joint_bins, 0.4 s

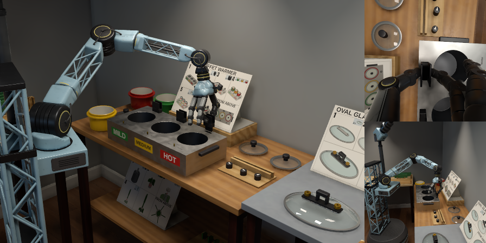R joints -47 62 -80 92 49 68 125, 775 -54 185, 3 -28 -96, -95 -30 6, 17, tips 0 -21 175, 30 99 175, 0 19 177, -30 95 176. Torso joints 463. Base. Camera -287 -1910 1066, 41 82 -39, 90 -44 0

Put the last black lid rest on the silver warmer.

129 129 130 130 130 125 127 3 128 128 128 128 128 128 128 128 128 128 128 128 128 128 128 128
